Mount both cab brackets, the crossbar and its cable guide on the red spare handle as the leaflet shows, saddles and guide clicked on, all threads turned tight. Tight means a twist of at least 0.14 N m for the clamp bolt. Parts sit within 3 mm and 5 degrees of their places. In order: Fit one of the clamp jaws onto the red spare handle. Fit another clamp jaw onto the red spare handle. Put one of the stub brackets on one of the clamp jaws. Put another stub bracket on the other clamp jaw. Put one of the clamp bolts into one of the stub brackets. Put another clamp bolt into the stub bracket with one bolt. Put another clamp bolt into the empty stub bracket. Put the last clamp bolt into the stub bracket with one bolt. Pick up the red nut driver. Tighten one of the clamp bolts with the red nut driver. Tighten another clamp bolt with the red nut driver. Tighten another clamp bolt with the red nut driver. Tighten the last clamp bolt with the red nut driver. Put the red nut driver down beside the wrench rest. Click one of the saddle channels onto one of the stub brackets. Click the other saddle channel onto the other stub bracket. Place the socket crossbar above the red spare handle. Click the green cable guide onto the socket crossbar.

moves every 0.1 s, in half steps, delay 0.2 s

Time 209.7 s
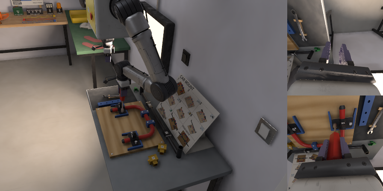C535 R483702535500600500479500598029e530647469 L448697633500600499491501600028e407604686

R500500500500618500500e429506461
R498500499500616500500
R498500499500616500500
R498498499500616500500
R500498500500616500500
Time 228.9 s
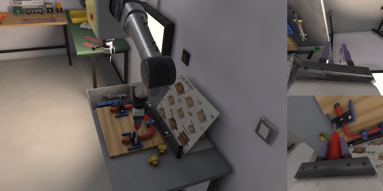C535 R507698469501600500469500595029e521592415 L448697633500600499491501600028e407604686

R500500500500382500500
R500500500500382500500
R499498502500382500500
R499498502500390500500
R500500500500432500500
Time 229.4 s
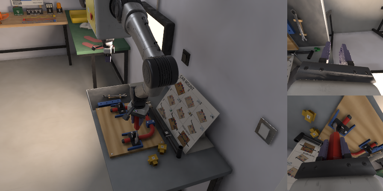C535 R507698469501600500401501517029e523592416 L448697633500600499491501600028e407604686

R501500498500476500500
hold
hold
R497514501500500500500
R497524501
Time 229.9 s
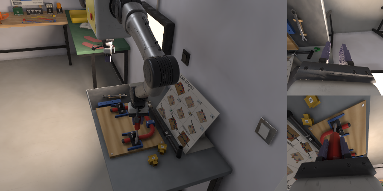C535 R507698469500600500401501486029e524591416 L448697633500600499491501600028e407604686

R497518501
hold
R500500500
hold
R500500500500506500500
R500500500500546500500
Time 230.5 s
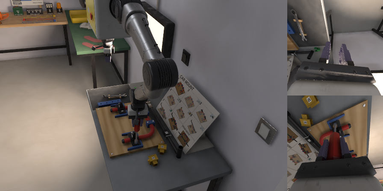C535 R507701469501600500401501486029e523594417 L448697633500600499491501600028e407604686

R500500500500590500500
R503498499500612500500
R503498499500616500500
R503498499500614500500
R501500498500614500500
